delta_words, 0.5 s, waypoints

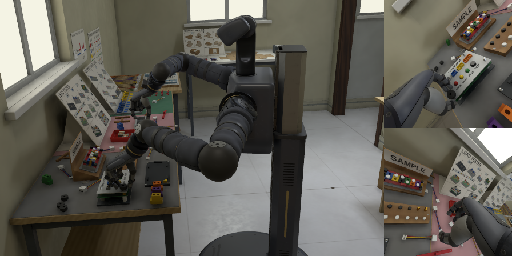R -234 496 1486, 0 100 0, -91 0 41, 29, tips 15 16 124, 15 78 126, 6 43 74, -10 40 66, -22 39 60. L -248 588 1075, 0 100 0, 98 0 -20, 26, tips 16 -26 124, 23 -67 126, 6 -68 126, -10 -43 56, -22 -41 51. Base. Camera 659, -1 35 94, 100 4 0

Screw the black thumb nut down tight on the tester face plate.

R right 0 close 1t500500500i500500500m500499499r500500500l500500500 L up 3 ccw 47 open 2t499500500i500499499m500500500r500502506l500501507 B500500500
